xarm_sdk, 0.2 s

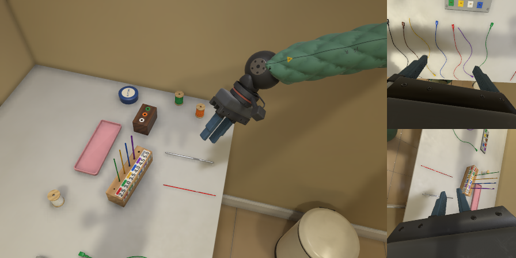R 621 -524 149, 34 57 -75, 60 48 64, 25. L 680 -41 184, 0 0 -100, 0 -100 0, 110. Camera 539 -90 753, 17 -58 -80, -93 -37 7
right.set_servo_cartesian([620.6, -523.9, 149.4, 139.3, -10.1, 137.4])
right.set_gripper_position(194)
left.set_servo_cartesian([679.8, -40.8, 183.6, -179.9, 0.1, 0.1])
left.set_gripper_position(850)

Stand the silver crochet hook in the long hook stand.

right.set_servo_cartesian([616.1, -528.2, 141.2, 143.4, -4.7, 143.3])
left.set_servo_cartesian([679.8, -40.7, 183.6, -179.9, 0.2, 0.0])
